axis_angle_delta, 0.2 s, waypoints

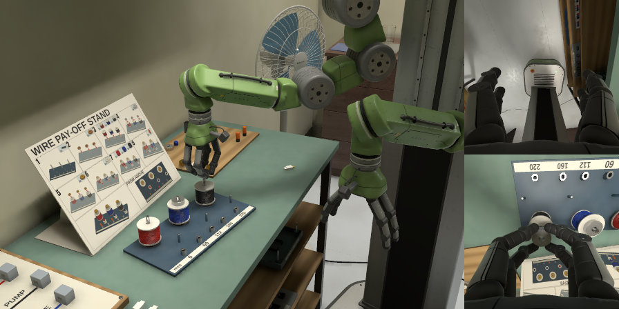R 402 -427 114, 0 0 -100, 99 11 0, 7, tips 19 -11 146, 18 12 146, -18 13 146, -18 -13 146. L 388 35 131, 0 0 -100, 0 -100 0, 126, tips 18 74 147, 18 -74 147, -18 -74 147, -18 74 147. Base. Camera 1205 430 748, -65 -61 -45, -67 74 -3

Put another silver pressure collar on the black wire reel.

right position: -0.2 -0.1 -1.1; rotation: -0.29 0.16 0.94 0.3; gripper: 0.0; thumb: 0.0 0.5 -0.2; index: 0.0 -0.7 -0.3; middle: 0.0 -0.7 -0.3; ring: 0.0 0.7 -0.3
left position: 0.0 0.0 0.0; rotation: -0.61 -0.78 -0.13 0.1
base: 0.0 0.0 0.0
